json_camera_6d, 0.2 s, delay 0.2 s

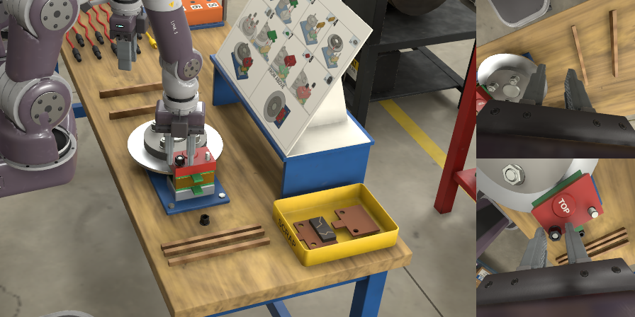R -117 -3 1610, -5 80 59, 100 4 3, 30. L -246 -219 1765, -6 81 59, 15 -58 80, 31. Base. Camera 1070, 6 -81 -59
{"right": {"position": [-0.117, -0.003, 1.610], "rotation": [0.000, -0.595, 0.803, 0.999, 0.039, 0.029], "gripper": 0.030}, "left": {"position": [-0.246, -0.219, 1.765], "rotation": [-0.986, -0.138, 0.091, 0.155, -0.575, 0.803], "gripper": 0.031}, "base": [0.000, 0.000, 0.000]}

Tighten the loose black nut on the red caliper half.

{"right": {"position": [-0.117, -0.003, 1.610], "rotation": [-0.777, -0.407, 0.481, 0.628, -0.435, 0.646], "gripper": 0.030}, "left": {"position": [-0.246, -0.219, 1.765], "rotation": [-0.986, -0.138, 0.091, 0.155, -0.575, 0.803], "gripper": 0.031}, "base": [0.000, 0.000, 0.000]}
